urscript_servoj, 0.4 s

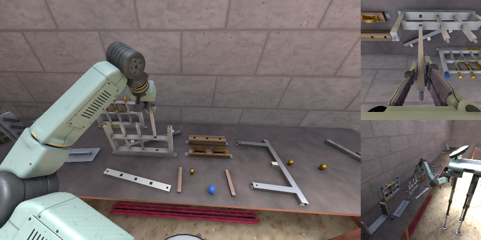R joints -77 98 50 110 88 98 145, 701 170 303, 54 2 -84, -2 100 1, 11. Torso joints 570. Base. Head 4 35. Camera 244 6 558, 82 6 -57, 7 -100 0
servoj([-1.3489, 1.7058, 0.8789, 1.9122, 1.5430, 1.7095, 2.5277])
rq_move(232)
set_torso([0.570])
set_base([0.000, 0.000, 0.0000])
set_head([0.0719, 0.6024])

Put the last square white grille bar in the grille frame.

servoj([-1.3527, 1.6957, 0.8870, 1.9257, 1.5506, 1.7026, 2.5235])
rq_move(255)
set_base([0.000, 0.000, -0.0001])
